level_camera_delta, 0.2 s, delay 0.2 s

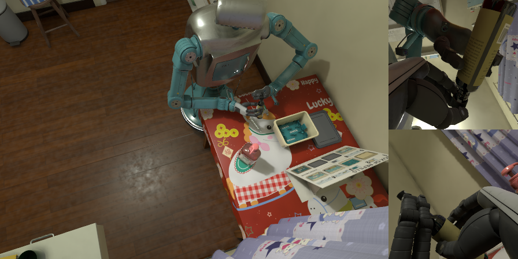R 397 1207 628, 99 -13 11, 5 -42 -91, 30, tips 16 24 124, 21 68 126, 4 69 125. L 394 1146 660, -13 -81 -58, 98 -18 3, 16, tips 16 -31 124, 21 -64 126, 4 -60 125. Base. Camera 2061, 3 93 38, 100 -3 0

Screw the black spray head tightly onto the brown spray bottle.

R500500500500500500485t503521494i499486496m500495499 L501503499497500500486t501489497i500508498m501506497 B500500500
